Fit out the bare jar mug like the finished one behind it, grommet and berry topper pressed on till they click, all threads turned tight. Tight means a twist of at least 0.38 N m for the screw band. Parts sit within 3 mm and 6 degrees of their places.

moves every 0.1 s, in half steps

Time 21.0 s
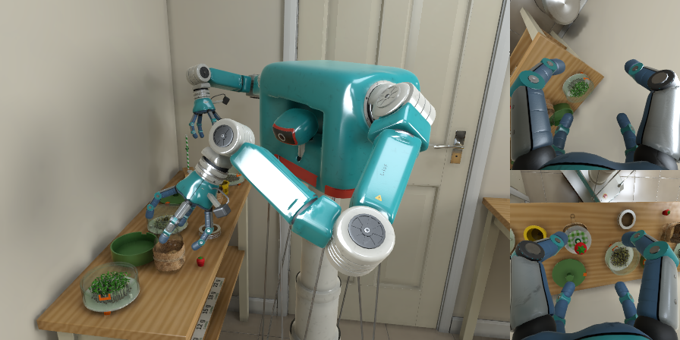C520 R459591593514596476418498443086t500450624i549500623m500549623r451500623e504555648 L460592420444582488489478403093t500553623i554500624m500446624r446500624e542582387

R529562596519500511500e599518507
R526574590519500509500
R524584581517500509500e579538488
R523594569517500509500e571542483
R518604553515502509500
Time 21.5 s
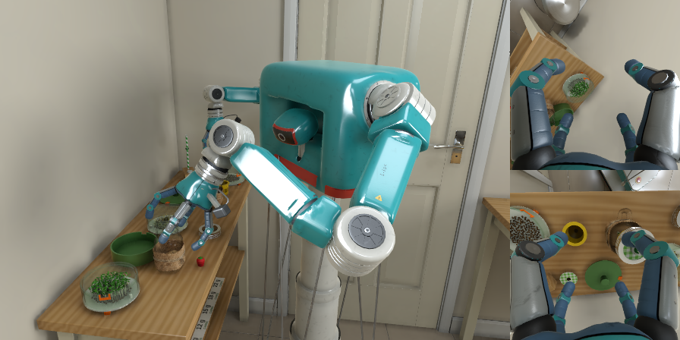C520 R465614615506599491418500443086t500450624i549500623m500549623r451500623e528563647 L460592420444582488489478403093t500553623i554500624m500446624r446500624e542582387

R513610539513502509500
R508610526513500507500
R505600516510500505500
R502574506506500504500
R502546502504500504500
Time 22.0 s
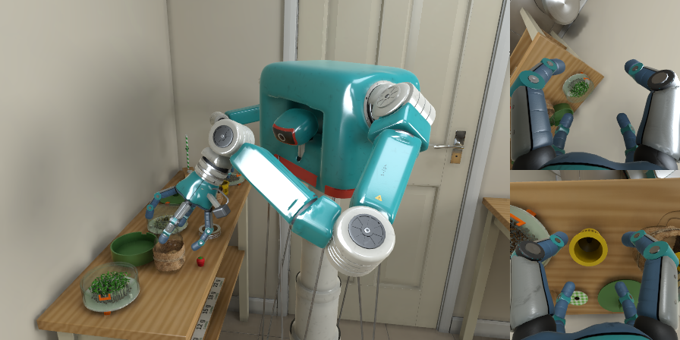C520 R467639620501600499418500443086t500450624i549500623m500549623r451500623e534572642 L460592420444582488489478403093t500553623i554500624m500446624r446500624e542582387

R502522500
hold
hold
hold
hold
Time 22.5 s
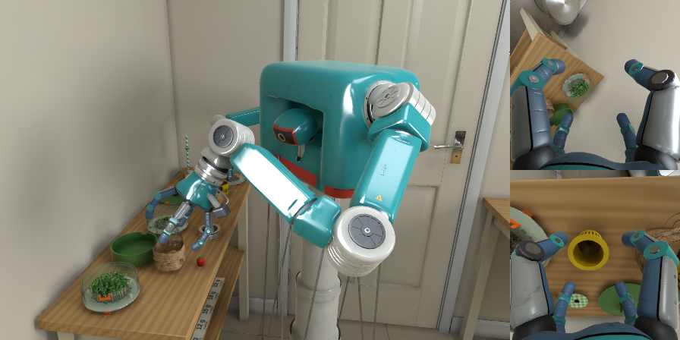C520 R467641620500600500418500443086t500450624i549500623m500549623r451500623e534574641 L460592420444582488489478403093t500553623i554500624m500446624r446500624e542582387

hold
L502496502
hold
hold
L500496500
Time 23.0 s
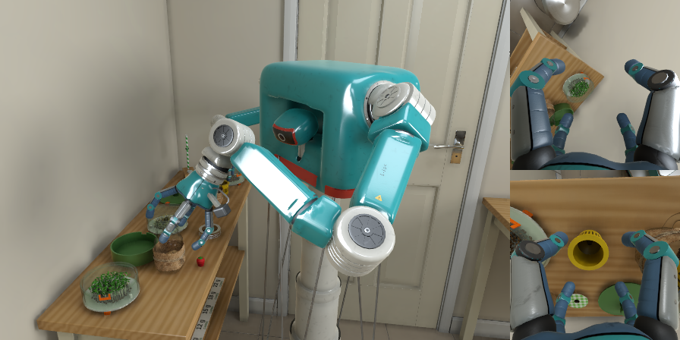C520 R467641620500600500418500443086t500450624i549500623m500549623r451500623e534574641 L460592420444582488489478403093t500553623i554500624m500446624r446500624e542582387

hold
R500498502t500503500i497500500m500497500r503500500
R498504506t500504500i494500500m500494500r506500500
R497512512t500516498i477500497m500477497r523500497
R497522512t500502500i496500500m500496500r504500500
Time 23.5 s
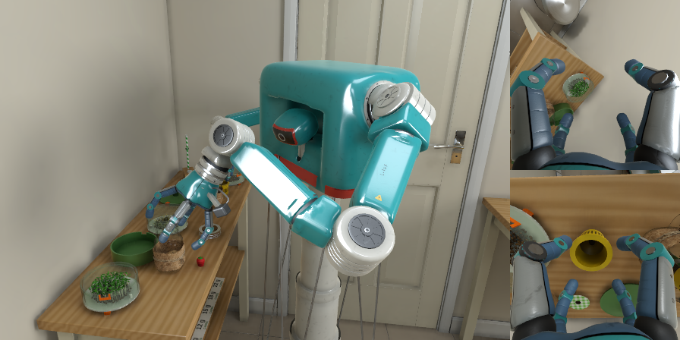C520 R466643622500600500418500443065t500459623i538500623m500538623r462500623e534574641 L460592420444582488489478403093t500553623i554500624m500446624r446500624e542582387

R499528510i503500500m500503500r497500500
R501528508500500498500
R500526502i506500500m500506500r494500500
R500518500
R500510500
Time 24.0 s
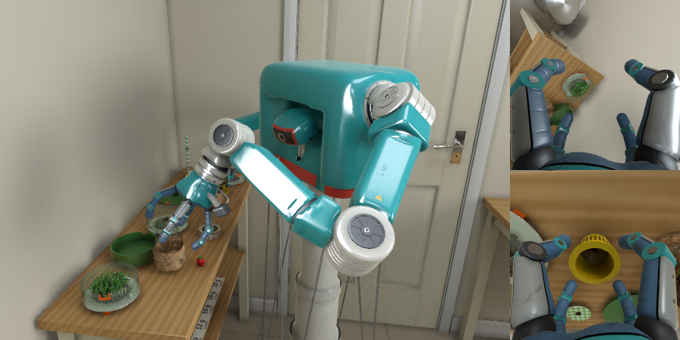C520 R466650623501600500418501443077t500455623i545500623m500545623r455500623e533577640 L460592420444582488489478403093t500553623i554500624m500446624r446500624e542582387

R500504500
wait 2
Rt500503500i497500500m500497500r503500500
Rt500505500i495500500m500495500r505500500
hold
Rt500505500i495500500m500495500r505500500
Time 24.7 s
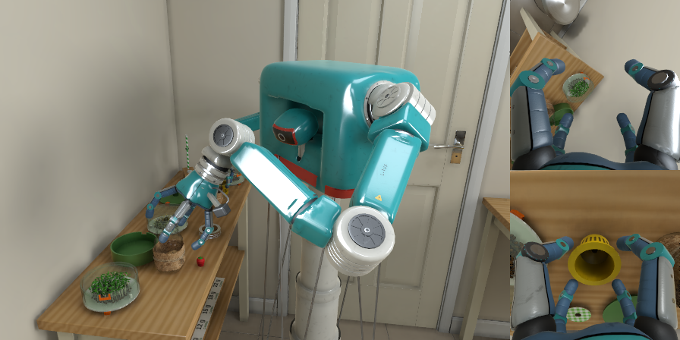C520 R466651623501600500418501443070t500458624i542500623m500542623r458500623e533577640 L460592420444582488489478403093t500553623i554500624m500446624r446500624e542582387

Rt500505500i495500500m500495500r505500500
Rt500506500i495500500m500495500r505500500
Rt500506500i495500500m500495500r505500500
Rt500501500i495500500m500498500r505500500
Rt500504499i496500499m500496499r504500499
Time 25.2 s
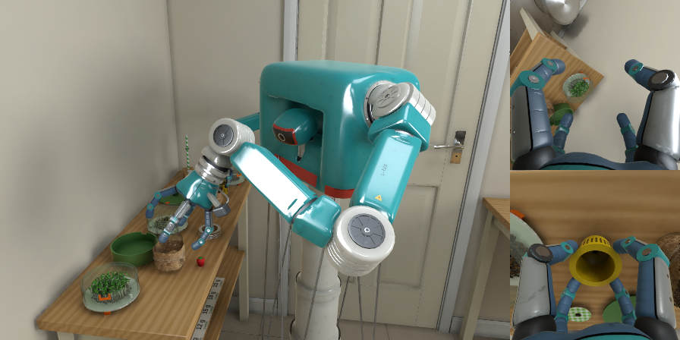C520 R466651623501600500418501443061t500464624i537500623m500538623r463500623e533577640 L460592420444582488489478403093t500553623i554500624m500446624r446500624e542582387

Rt500509497i488500497m500487497r512500497
Rt500515495i481500494m500480494r519500494
Rt500516495i479500493m500478493r521500493
R502496500t500515496r520500494
R502482500i480500494m500479494
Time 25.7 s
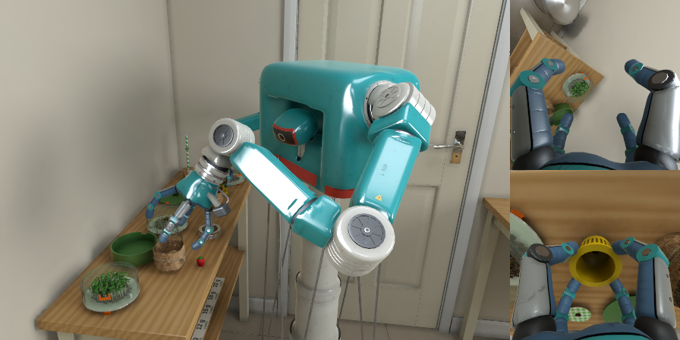C520 R466651623501600500418501443058t500465623i536500622m500536623r465500623e533577640 L460592420444582488489478403093t500553623i554500624m500446624r446500624e542582387

R500462502500502500500
R500428502500506500500
R500398500500510500500
R496382494500514500500e501464516
R489378489500518500500
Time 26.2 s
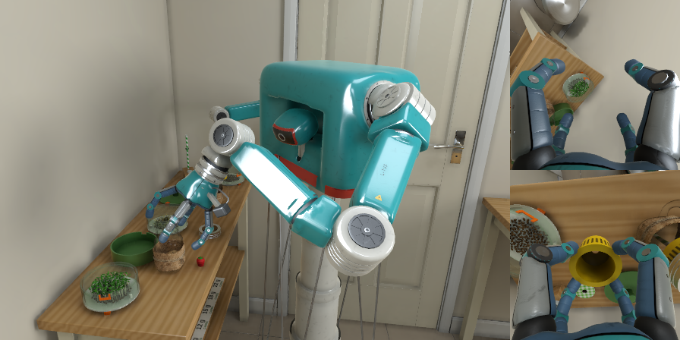C520 R465630623500600500414500449058t500465623i536500623m500536623r465500623e534569643 L460592420443582488489478403093t500553623i554500624m500446624r446500624e542582387

R476382476500520500500
R465390462500520500500
R448406448498522500500
R437424434498524500500e391452516
R428446423500524500500e374436509
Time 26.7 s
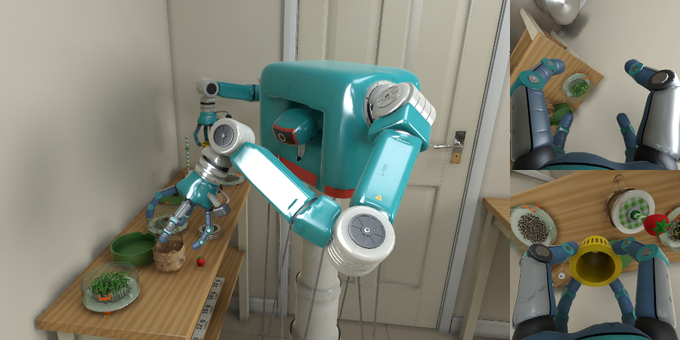C520 R454603611500600500406500467058t500465623i536500623m500536623r465500623e515561648 L460592420443582488489478403093t500553623i554500624m500446624r446500624e542582387

R424466415500524500500e369444493
R424484417498524500500e376468477
R430496421498524500500e389478468
R439500424500522500500
R447500426500520502500
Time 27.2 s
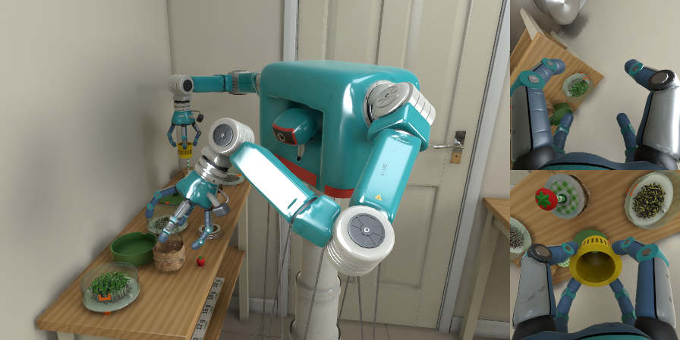C520 R435599589501600500401501488058t500465623i536500623m500536623r465500623e483549642 L460592420443582488489478403093t500553623i554500624m500446624r446500624e542581387

R451502425498520502500e417490454
R456504419498522500500
R462502410498522500500
R469502400498522502500
R476502387498524502500e424544415
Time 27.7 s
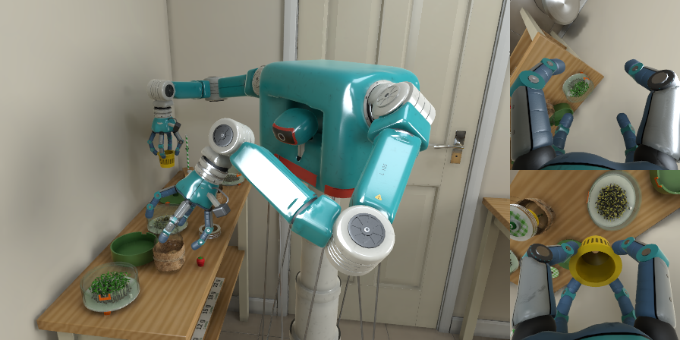C520 R423601566501600500400501509058t500465623i536500623m500536623r465500623e461556626 L460592420444582488489478403093t500553623i554500624m500446624r446500624e542582387

R488504381500524500500e428528413
R500502380500524502500e433514408
R512502379498526502500e441506408
R524502380498524502500e451508407
R532504381498524500500e457502405
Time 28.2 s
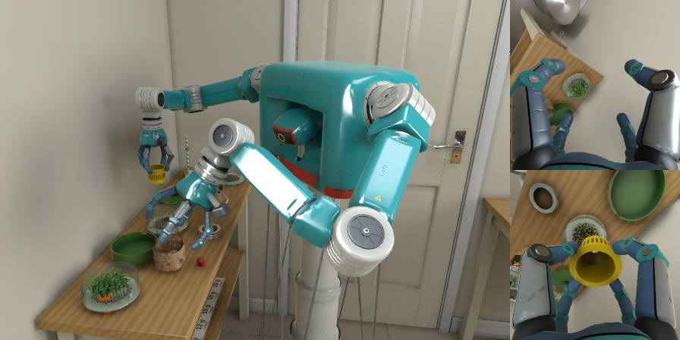C520 R423603533500600500405500532058t500465623i536500623m500536623r465500623e443561601 L460592420444582488489478403093t500553623i554500624m500446624r446500624e542582387

R538504383498522500500e465502400
R540508385498520500500e475514396
R542512387500518500500e482514393
R540520391500518500500e489504397
R535530401498516502500e498506410
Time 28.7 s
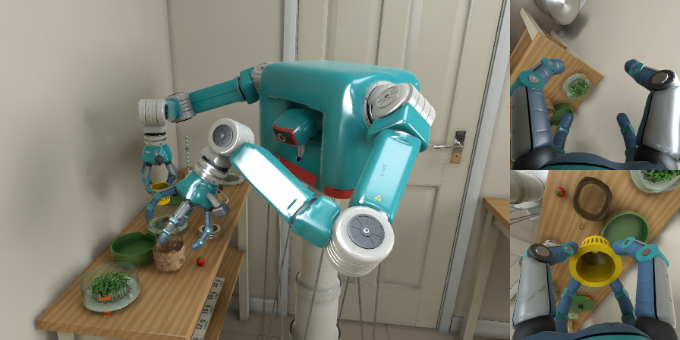C520 R433606501501600501413500549058t500465623i536500623m500536623r465500623e437562572 L459592420444582488489478403093t500553623i554500624m500446624r446500624e542582387

R527536426498510500500
R515534459498506500500
R507524485
R504512500
hold
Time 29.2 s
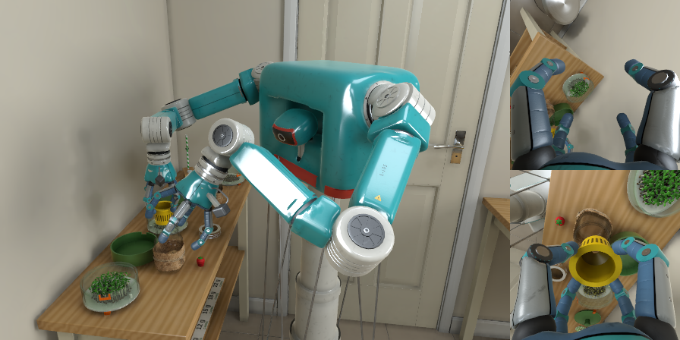C520 R437615490500600500416500554058t500465623i536500623m500536623r465500623e438566562 L460592420444582488489478403093t500553623i554500624m500446624r446500624e542582387

Ri480501494r520501494
R500496500i480501494r520501494
R502500498i480501494r520501494
R510506495i480501494r520501494
R512516493i480501494r520501494
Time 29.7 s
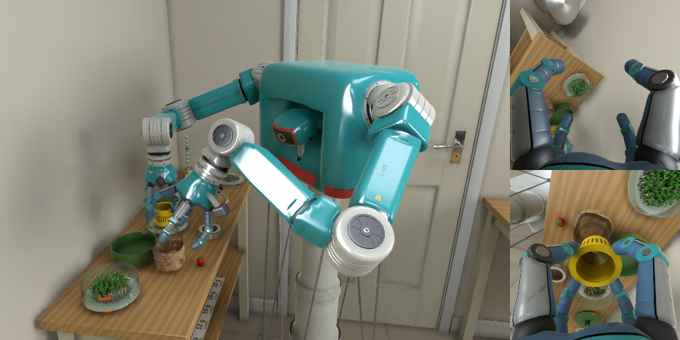C520 R438615490500600500416501554058t500465623i536500623m500536623r465500623e438567562 L459592420444582488489478403093t500553623i554500624m500446624r446500624e542582387

R508526495i480501494r520501494
R504532500i480501494r520501494
R504538502i480501494r520501494
R502538500i480502494r520502494
R502534500i480502494r520502494
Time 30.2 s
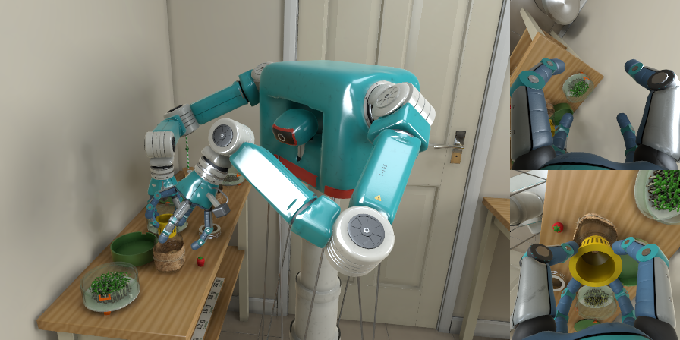C520 R439625489500600500416501554058t500465623i536500623m500536623r465500623e440572561 L460592420444582488489478403093t500553623i554500624m500446624r446500624e542582387

R502528502i480502494r520502494
R502518502i480502494r520502494
R500508500i480502494r520502494
R500502500i480502494r520502494
Ri480502495r520502495
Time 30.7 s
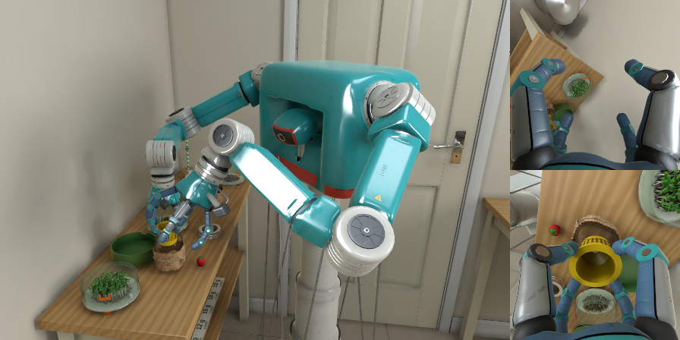C520 R439630489500600500416501554057t500465623i536500623m500536623r465500623e441574561 L460592420444582488489478403093t500553623i554500624m500446624r446500624e542582387

Ri480502495r520502495
Ri480502494r520502494
Rt500508498i489501497m500488497r511501497
Rt500501500i499500500m500499500r501500500
Rt500499500i501500500m500501500r499500500
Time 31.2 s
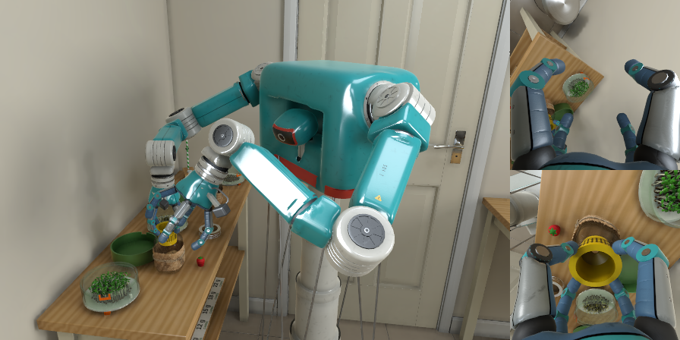C520 R439630489500600500416501554059t500465623i536500623m500537623r464500623e441574561 L460592420444582488489478403093t500553623i554500624m500446624r446500624e542582387

Rt500498500i502500500m500503500r498500500
Rt500497500i503500500m500503500r497500500
Rt500492500i507500500m500507500r493500500
Rt500488500i512500500m500511500r488500500
Ri510500500m500509500r490500500
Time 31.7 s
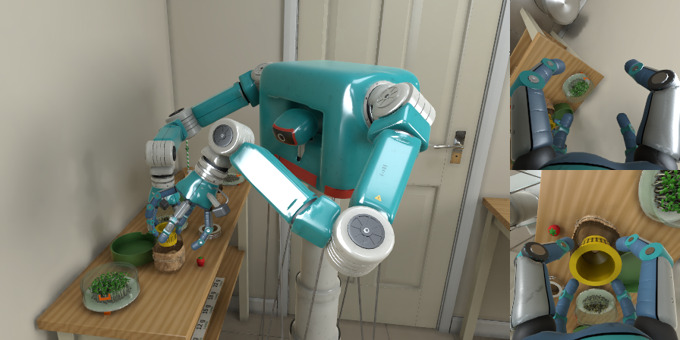C520 R438630489500600500416501554074t500456623i543500623m500544623r457500623e441574561 L460592420444582488489478403093t500553623i554500624m500446624r446500624e542582387

hold
hold
hold
hold
R502490502
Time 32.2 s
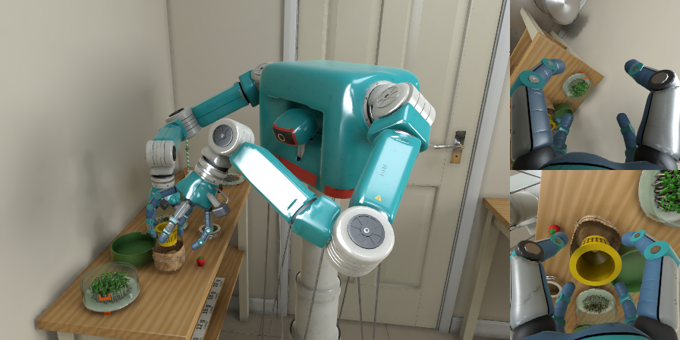C520 R439630489500600500416501554085t500451623i549500623m500549623r451500623e441574561 L460592420444582488489478403093t500553623i554500624m500446624r446500624e542582387

R502472502
R495458518496502504500
R481456549491502511500
R471466576483504519500
R468482588478506528500
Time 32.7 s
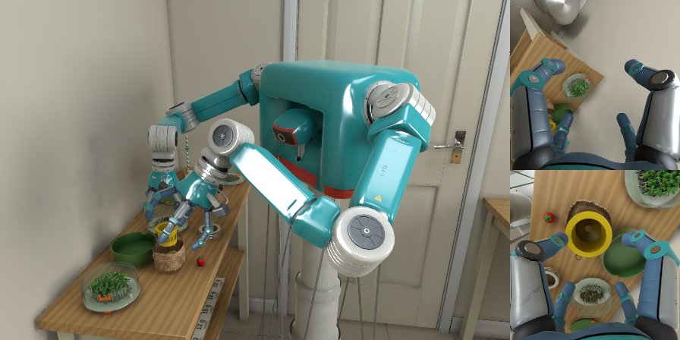C520 R434622498492599493417497556085t500451623i549500623m500549623r451500623e440570574 L459592420444582488489478403093t500553623i554500624m500446624r446500624e542582387

R468494586476506536500e519488625
R470502582479506540500
R470506584483506539500
R468510586487506539500
R466512593492508535500
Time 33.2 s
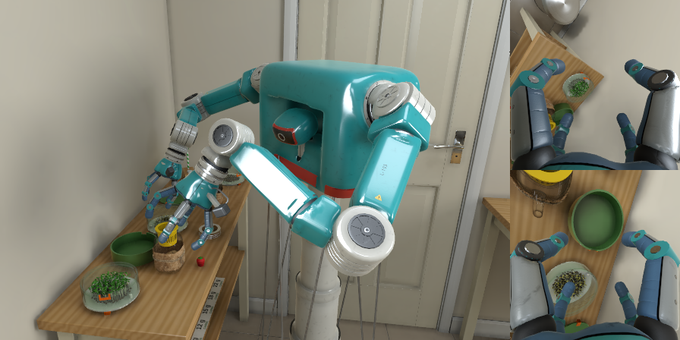C520 R425622521457587477425479562085t500451623i549500623m500549623r451500623e448568605 L460592420444582488489478403093t500553623i554500624m500446624r446500624e542582387

R465514599502512524500e538474578
R463514607507514514500e533460566
R466514611511514507500e532458556
R472516614514514505500e532458550
R478516616514514503500e531454546
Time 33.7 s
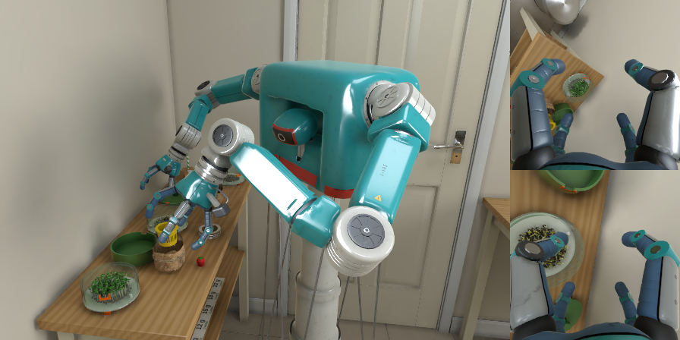C520 R415627551443582489436465569085t500451623i549500623m500549623r451500623e458558623 L460592420444582488489478403093t500553623i554500624m500446624r446500624e542582387

R486516615514514501500
R492516617514516501500
R498516616514516499500
R504516618514514499500
R510516618514514497500
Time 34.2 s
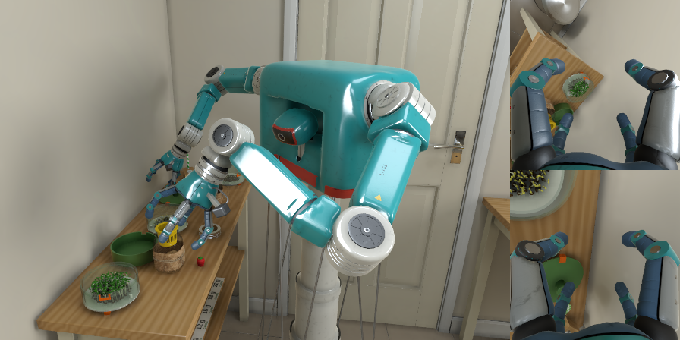C520 R413632583443582507446456572085t500451623i549500623m500549623r451500623e467546633 L460592420444582488489478403093t500553623i554500624m500446624r446500624e542582387

R516516617512514493500
R520514611509514485500
R521514605504512474500
R521514595497508464500
R518512585491508461500
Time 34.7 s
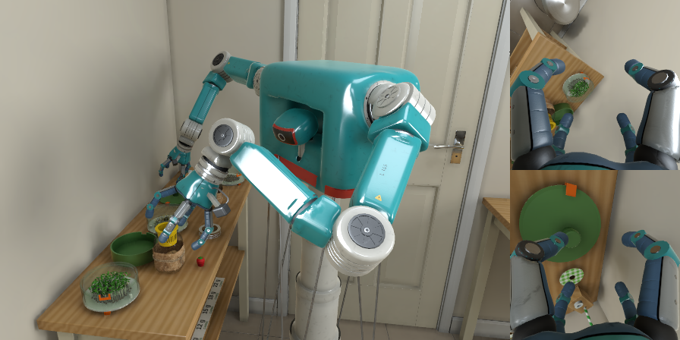C520 R419637612461590518446462575085t500451623i549500623m500549623r451500623e473533637 L460592420444582488489478403093t500553623i554500624m500446624r446500624e542582387

R516512579487506461500
R513514573485506465500
R513518571484504467500
R515528571484504471500
R517538573484504475500
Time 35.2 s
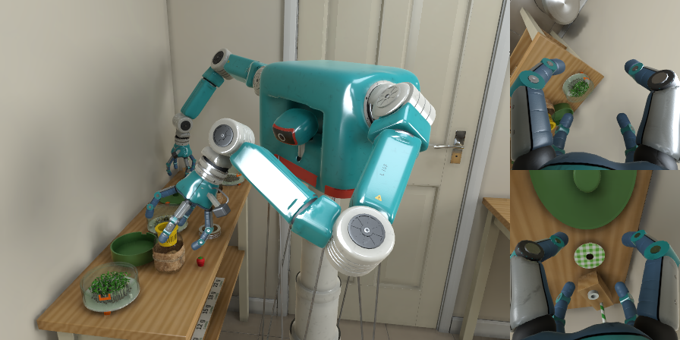C520 R423642633492600506442491581085t500451623i549500623m500549623r451500623e473533637 L460592420444582488489478403093t500553623i554500624m500446624r446500624e542582387

R516540553489502483500
R510536527
R505522510498500498500
R502506502
hold
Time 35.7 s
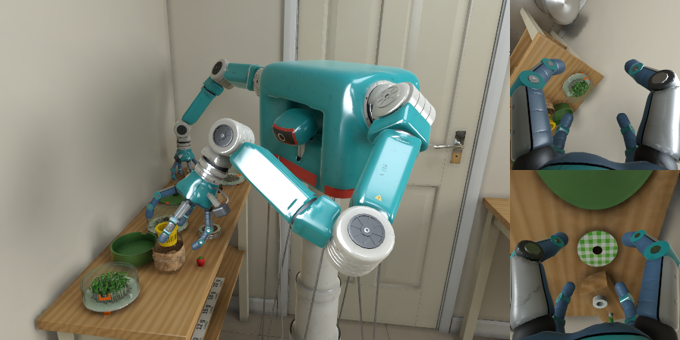C520 R425650640500600500443500582085t500451623i549500623m500549623r451500623e472541637 L460592420444582488489478403093t500553623i554500624m500446624r446500624e542582387

hold
R498508502t500502500i498500500m500498500r502500500
R494518504i497500500m500497500r503500500
R494528502t500507500i490500500m500489500r511500500
R496532502502500500500t500501500i497500500m500497500r503500500
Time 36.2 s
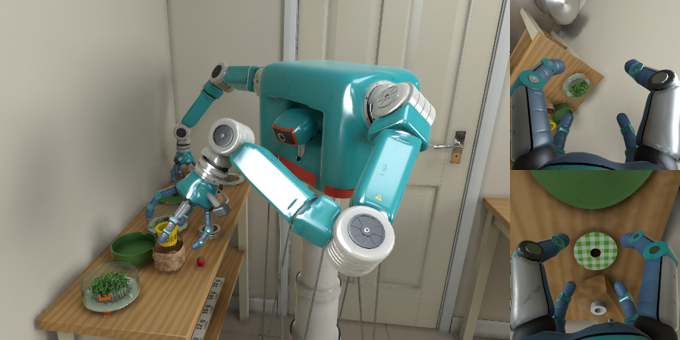C520 R424654641500600500443500582079t500453623i546500623m500546623r454500623e472546636 L460592420444582488489478403093t500553623i554500624m500446624r446500624e542582387

R500532500t500507499i489500499m500489499r511500499
R500528500500500500500t500501500i501500500m500502500r498500500
R502518502t500500501
R502510502t500498500
hold
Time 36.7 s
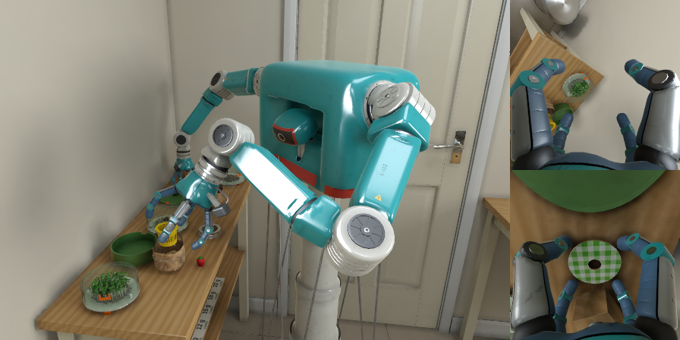C520 R424661641500600500443500582074t500456624i543500623m500544623r456500623e471552635 L460592420444582488489478403093t500553623i554500624m500446624r446500624e542582387

hold
Ri502500500
hold
Rt500504500i496500500m500496500r504500500
Rt500505500i495500500m500495500r505500500
Rt500505500m500495500
Rt500505500i495500500m500495500r505500500
R502502500t500505500i495500500m500495500r505500500
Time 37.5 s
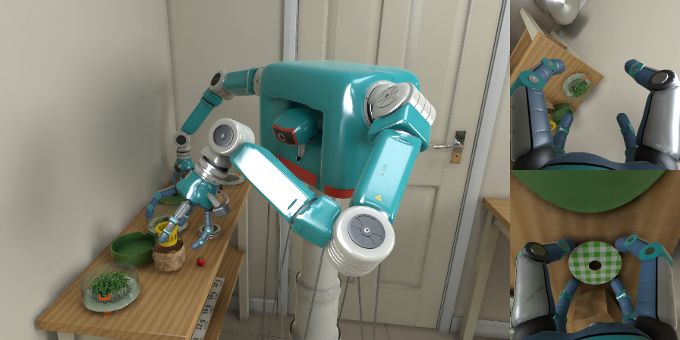C520 R424661641500600500443500582065t500461623i540500623m500540623r459500623e471552635 L460592420444582488489478403093t500553623i554500624m500446624r446500624e542582387

Rt500505500m500495500r505500500
Rt500505500i495500500m500495500r505500500
Rt500499500m500501500r505500500
Ri501500500r505500500
Rt500501500i499500500m500498500r501500500
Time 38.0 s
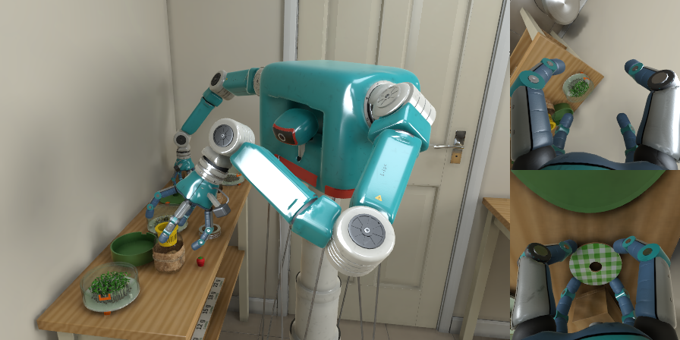C520 R424661641500600500443500582062t500463623i538500623m500538623r463500623e471552635 L460592420443582488489478403093t500553623i554500624m500446624r446500624e542582387

Rt500508498i491500498m500490498r509500498
Rt500513497i482500496m500482496r517500496
R500498500t500516496i478500494m500478494r521500494
R502482498t500514496
R502460496m500479494
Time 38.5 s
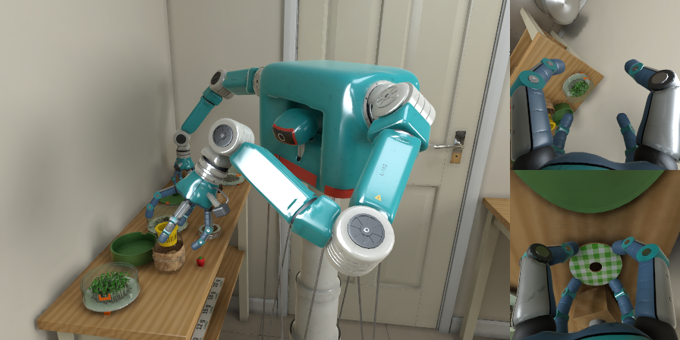C520 R424659641500600500443500582057t500465623i536500622m500536623r465500623e471551635 L459592420444582488489478403093t500553623i554500624m500446624r446500624e542582387

R499428480
R497406458
R495406428
R495422404
R492440388
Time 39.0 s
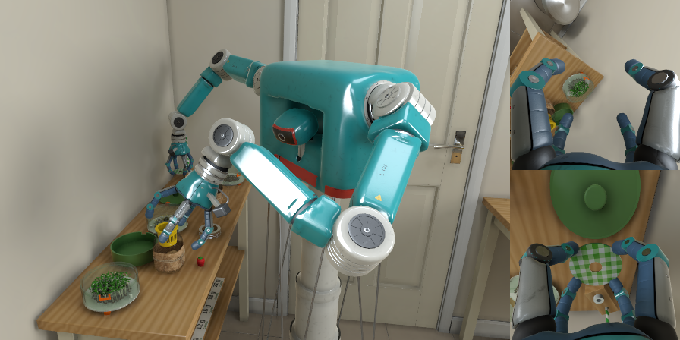C520 R423637623500600501443499582057t500465623i536500622m500536623r465500623e472533636 L460592420444582488489478403093t500553623i554500624m500446624r446500624e542582387

R492452382
R493464378
R495472376
R495474374
R497474374498502500500
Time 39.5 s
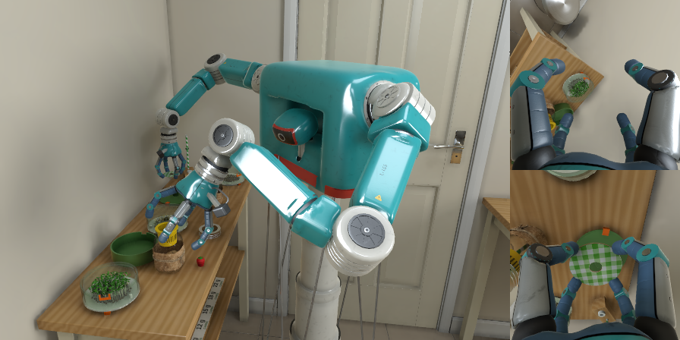C520 R421629589500600501443500582057t500465623i536500622m500536623r465500623e466536633 L460592420444582488489478403093t500553623i554500624m500446624r446500624e542582387

R501476374
R505476373
R509476373
R513476375
R517474376e445540426
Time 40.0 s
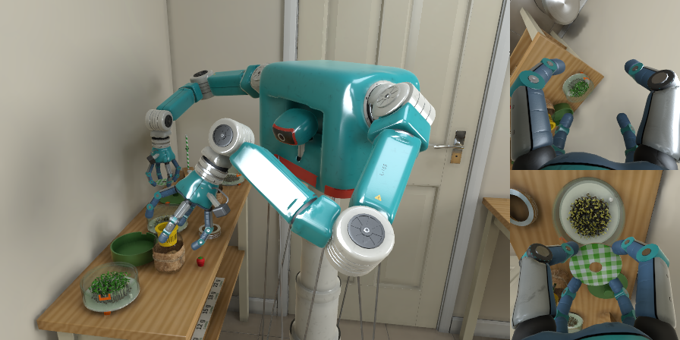C520 R423623555500600500443500582057t500465623i536500622m500536623r465500623e453549620 L460592420444582488489478403093t500553623i554500624m500446624r446500624e542582387

R521474376e446532420
R525476376
R527476378
R531476377
R533478377
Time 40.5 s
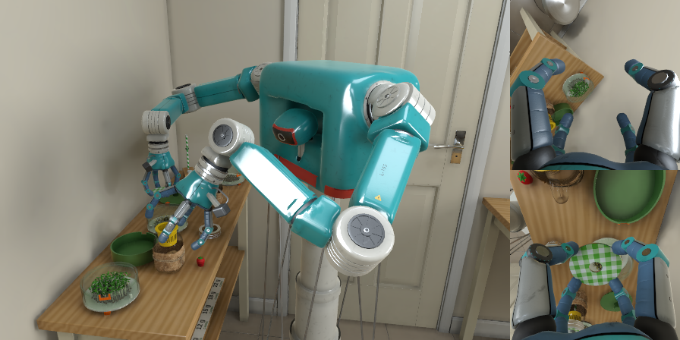C520 R430617521501600500443500582057t500465623i536500622m500536623r465500623e440558595 L459592420444582488489478403093t500553623i554500624m500446624r446500624e542582387

R533482377
R534488381
R532500387
R529514404e501510404
R520524438e506510437
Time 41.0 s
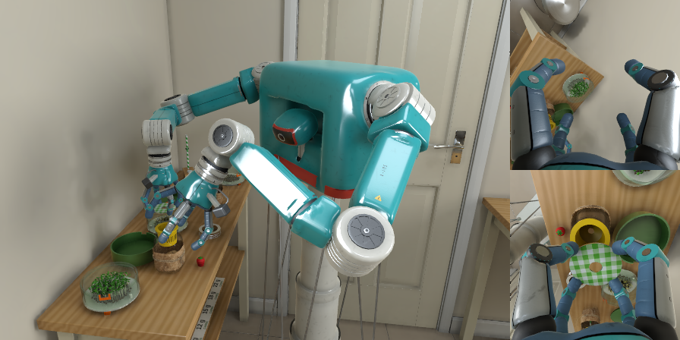C520 R438618491501600501443500582057t500465623i536500622m500536623r465500623e437563565 L460592419444582488489478403093t500553623i554500624m500446624r446500624e542582387

R508524473498500502500
R504516494
hold
hold
hold
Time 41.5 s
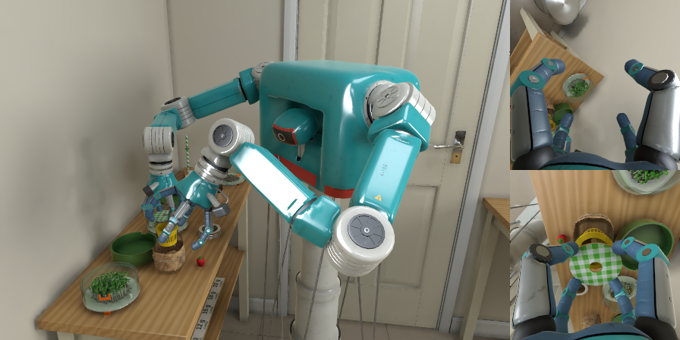C520 R438621489500600500443500582057t500465623i536500622m500536623r465500623e438565561 L460592420444582488489478403093t500553623i554500624m500446624r446500624e542582387

R502504502
R504514500
R504522498
R504524500
R502524502
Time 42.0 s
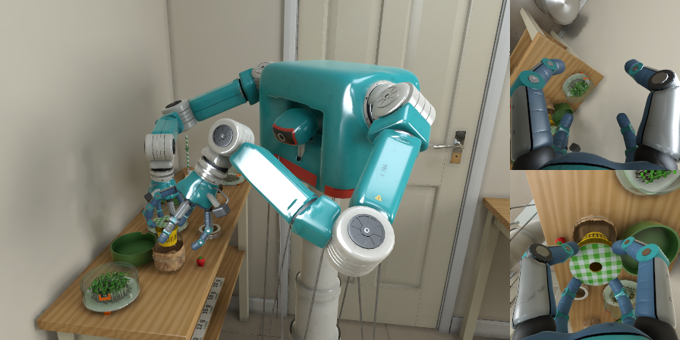C520 R439626489500600500443500582057t500465623i536500622m500536623r465500623e439567561 L460592420444582488489478403093t500553623i554500624m500446624r446500624e542582387

R502520502
R502512500
R502506500
R502502500
hold
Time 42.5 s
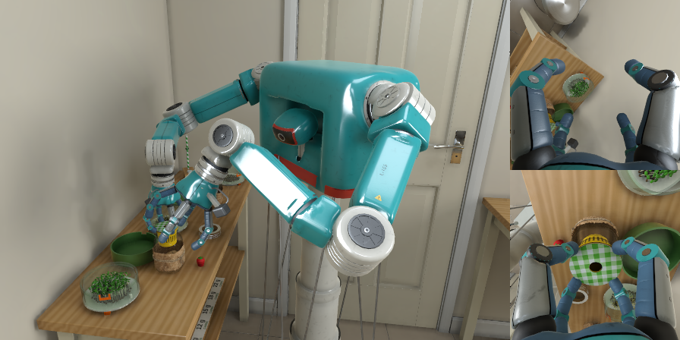C520 R439629489500600500443500583057t500465623i536500622m500536623r465500623e439569561 L460592420444582488489478403093t500553623i554500624m500446624r446500624e542582387

hold
Rt500510497i485501496m499484496r515501496
Rt500504499i495500499m500494499r505500499
Rt500499500i501500500m500501500r499500500
Rt500498500i502500500m500502500r498500500
Rt500497500i503500500m500503500r497500500
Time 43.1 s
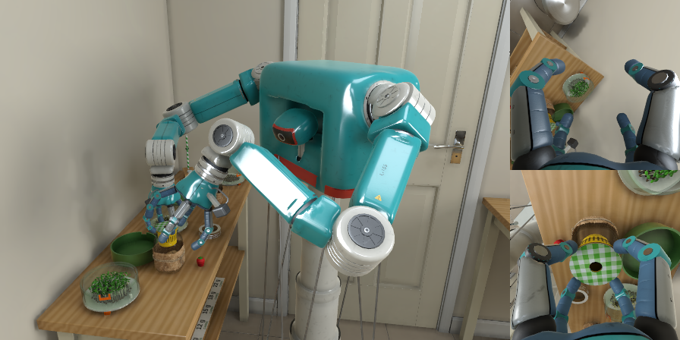C520 R439629489500600500443500583061t500463623i538500623m500538623r463500623e439569561 L460592420444582488489478403093t500553623i554500624m500446624r446500624e542582387

Rt500496500i504500500m500504500r496500500
Rt500488500i512500500m500512500r488500500
Rt500487500i512500500m500513500r486500500
Rm500510500r489500500
Rt500495500i505500500r494500500
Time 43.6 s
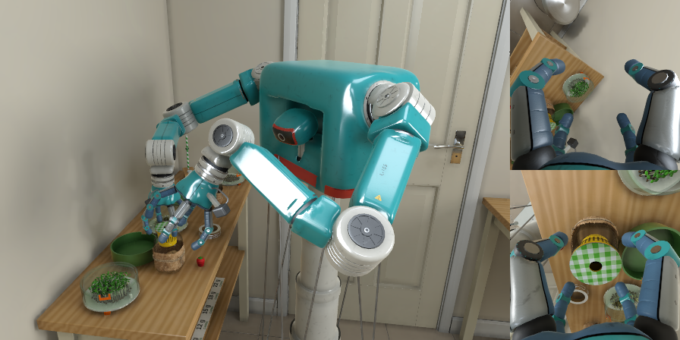C520 R439629489500600500444500583088t500449623i550500623m500551623r449500623e439569561 L460592420444582488489478403093t500553623i554500624m500446624r446500624e542582387

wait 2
R500494502
R500480502
R498460502498498502500
R486446505487492515500
R473440510474488528500
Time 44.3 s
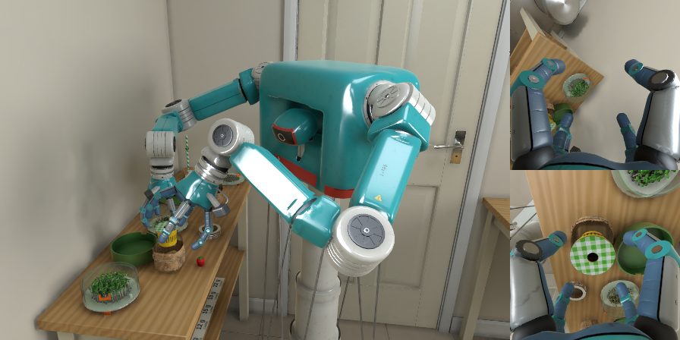C520 R437622489495600496441501581089t500449623i551500623m500551623r449500623e438566564 L459592419444582488489478403093t500553623i554500624m500446624r446500624e542582387

R467446516465488539500
R465452517463488545500
R459454517469486546500
R449450518477482546500e502476562
R431442521497480538500e495456540
